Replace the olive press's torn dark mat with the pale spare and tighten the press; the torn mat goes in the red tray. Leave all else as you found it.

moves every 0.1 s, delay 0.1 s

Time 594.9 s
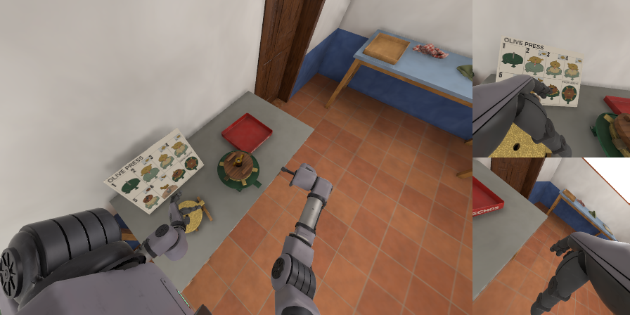C562 R580691325500600500566500575096t515488623i526605624m505606625r484606622l460602603e539633228 L446690293539567564585500448096t515512623i526395624m505394625r484394622l460398603e393624200

hold
B501499501
B504496504
B507491509
B512486514
B515483518
B519479522
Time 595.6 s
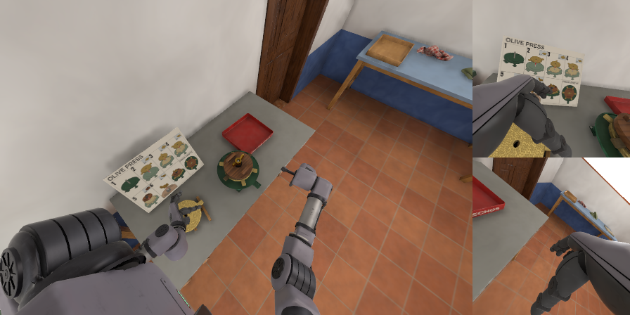C561 R581691328500600500566500575096t515488623i526605624m505606625r484606622l460602603e541632231 L447689295538567564586500448096t515512623i526395624m505394625r484394622l460398603e395624202

B523474526
B527470530
B530467534
B533464537
B536461541
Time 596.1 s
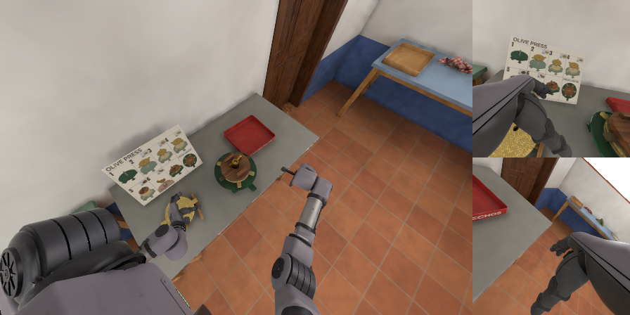C561 R577692327500600500565500576096t515488623i526605624m505606625r484606622l460602603e538633230 L443690293538567564586500449096t515512623i526395624m505394625r484394622l460398603e391625200

B540457545
B542455547
B544453549
B546451551
B547449553
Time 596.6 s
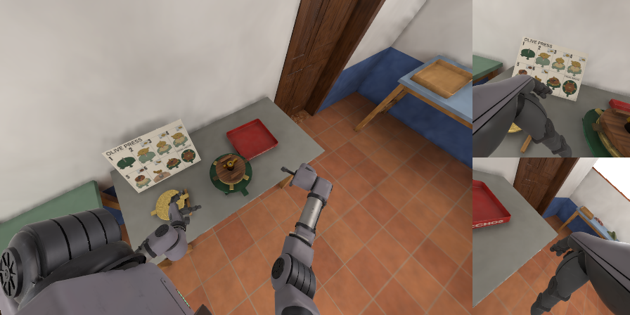C561 R579690328500600500565500576096t515488623i526605624m505606625r484606622l460602603e540631231 L446688295538567564586500449096t515512623i526395624m505394625r484394622l460398603e394623201

B549448555
B551447557
B552446557
B552445558
B552444559
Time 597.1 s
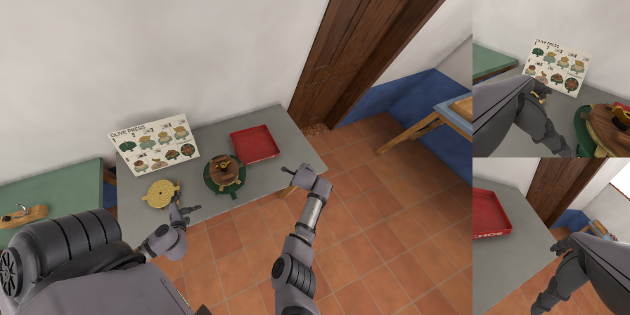C562 R579692326500600500564500577096t515488623i526605624m505606625r484606622l460602603e541633228 L445690291537567565586500450096t515512623i526395624m505394625r484394622l460398603e395625197

B553444559
B553445558
B551446557
B550447557
B549448555
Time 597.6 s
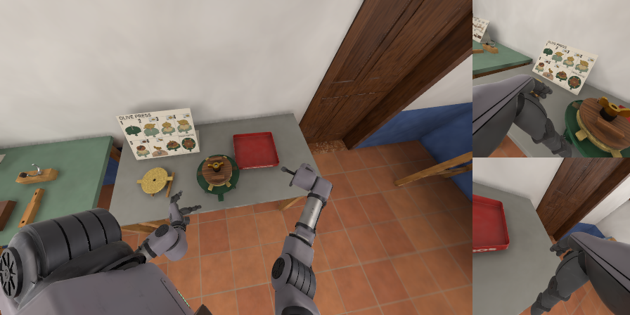C561 R578692328500600500565500576096t515488623i526605624m505606625r484606622l460602603e539634231 L444691295538567564586500449096t515512623i526395624m505394625r484394622l460398603e392625201

B547450552
B546451551
B542454547
B540456546
B538459543
